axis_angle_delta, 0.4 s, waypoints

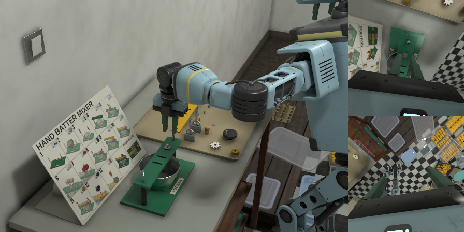R 383 -347 346, 0 0 -100, 0 -100 0, 110. L 294 616 179, 0 2 -100, -89 -46 -1, 23. Base. Camera -730 1453 1067, 65 -54 -53, -64 -77 1

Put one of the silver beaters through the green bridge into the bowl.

right position: 0.0 0.0 0.0
left position: 7.3 -14.3 -0.5; rotation: -0.31 0.32 -0.89 1.1; gripper: 2.4
base: 0.0 0.0 0.0
